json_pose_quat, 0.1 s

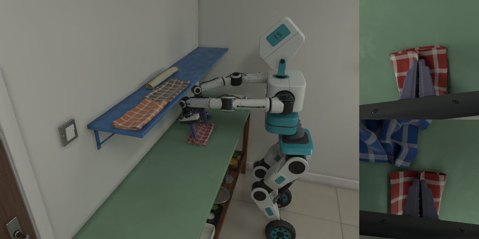R 551 -56 31, -26 2 -97, -96 10 26, 3. L 577 183 33, -25 3 -97, 96 -11 -25, 3. Base. Camera 207 1810 999, 25 -86 -44, -96 -26 -4
{"right": {"position": [0.551, -0.056, 0.031], "rotation": [0.089, 0.662, -0.738, -0.096], "gripper": 0.003}, "left": {"position": [0.577, 0.183, 0.033], "rotation": [0.095, -0.740, -0.661, 0.084], "gripper": 0.003}, "base": [0.000, 0.000, 0.000]}

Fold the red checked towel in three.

{"right": {"position": [0.552, -0.056, 0.031], "rotation": [0.081, 0.663, -0.738, -0.091], "gripper": 0.005}, "left": {"position": [0.579, 0.184, 0.033], "rotation": [0.090, -0.740, -0.661, 0.080], "gripper": 0.005}}
